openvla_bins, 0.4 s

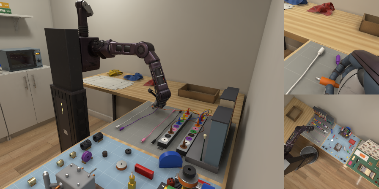R 78 87 1113, -45 72 53, 50 -29 82, 2, tips 14 28 90, 15 47 91, 6 38 53, -8 35 47, -18 35 43. Base. Camera 490, 3 -94 -35

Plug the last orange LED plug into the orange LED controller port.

150 98 105 109 162 110 0 128 130 127 128 126 127 128 128 128 127 129 128 128 128 128 128 128 128
